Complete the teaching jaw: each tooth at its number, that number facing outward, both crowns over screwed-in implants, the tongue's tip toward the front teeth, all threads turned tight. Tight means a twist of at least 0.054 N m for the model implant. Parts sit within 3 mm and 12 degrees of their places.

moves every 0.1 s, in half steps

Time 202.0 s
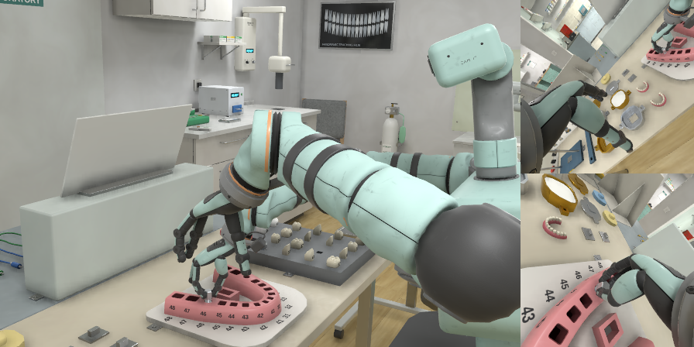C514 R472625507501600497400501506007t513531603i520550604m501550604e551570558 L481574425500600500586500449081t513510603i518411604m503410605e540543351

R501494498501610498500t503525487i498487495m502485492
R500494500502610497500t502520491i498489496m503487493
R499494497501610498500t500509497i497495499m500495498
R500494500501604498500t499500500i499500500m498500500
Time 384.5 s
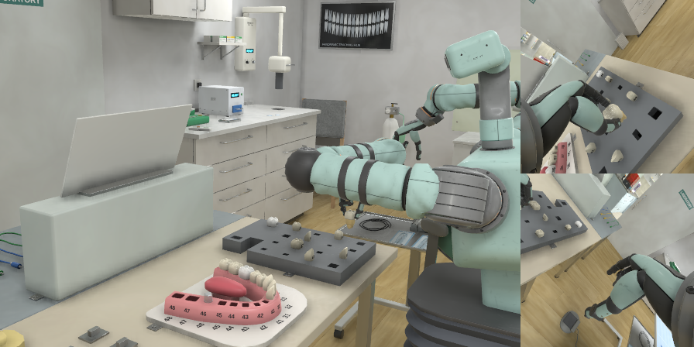C514 R603580651501600500409501541048t513498604i513580605m505537562e697533629 L554608594500600500574500433012t513477604i513443605m505463556e520565527

L416482428500530500500e444544382
L416492428498528499500e457548376
L417496429499528502500m500499498
L418498427499530502500
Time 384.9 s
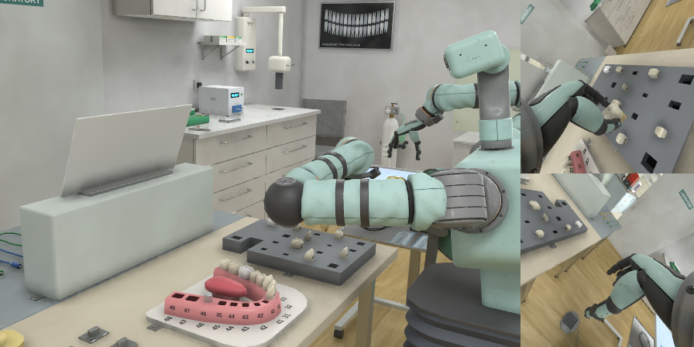C514 R603580651501600500409501541048t513498604i513580605m505537562e697533629 L536607578500600500557500418012t513477604i513443605m505463554e510574500

L418498427500530500500
L416498428500528500500
L416498428499528502500e514520392
L417498429499530502500e520514403
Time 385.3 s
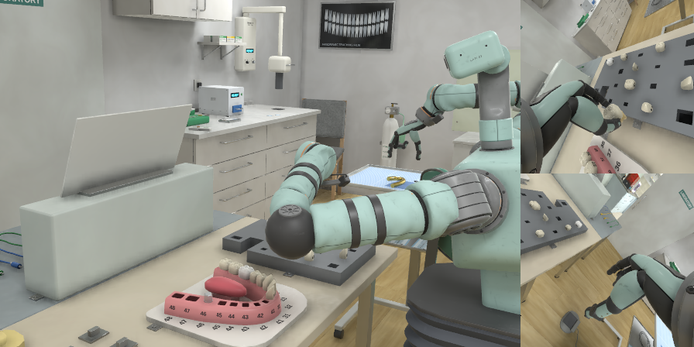C514 R603580651501600500409501541048t513498604i513580605m505537562e697533629 L517607563500600500537500407012t513477604i513443605m505462553e511580473

L417498429499530502500e523506417
L417498429499530502500e524502430
L417500429500530500500e522502445
L417498429500530500500e516500460
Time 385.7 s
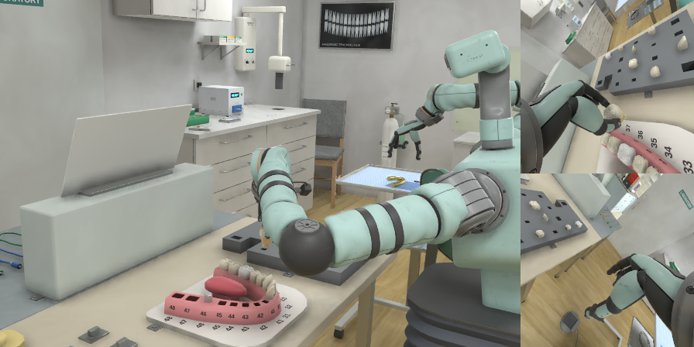C514 R603580651501600500409501541048t513498604i513580605m505537562e697533629 L498607547501600501515501401012t513477604i513443605m505462553e516581456

L417498429499530502500e512502474
L417498429499528502500e506502487
L419498430499528502500
L419498430499530502500
